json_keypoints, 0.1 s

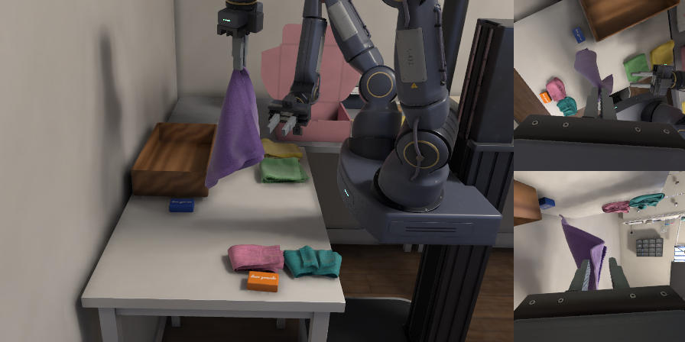R 353 -54 947, 39 90 -20, -92 40 1, 31. L 453 82 1148, 1 -17 -99, -48 -87 14, 4. Base. Camera 440 1113 1371, -3 -91 -42, -100 2 3
{"right": {"points": [306.2, -162.1, 971.4, 376.8, -64.7, 947.3, 330.0, -44.0, 947.7]}, "left": {"points": [452.1, 101.9, 1266.6, 447.6, 71.5, 1150.0, 459.1, 92.3, 1146.6]}, "base": [0.0, 0.0, 0.000]}

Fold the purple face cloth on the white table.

{"right": {"points": [308.4, -160.6, 971.2, 375.8, -60.8, 947.8, 328.3, -41.8, 947.9]}, "left": {"points": [456.5, 102.4, 1267.0, 446.9, 72.3, 1150.5, 462.4, 92.6, 1146.8]}}
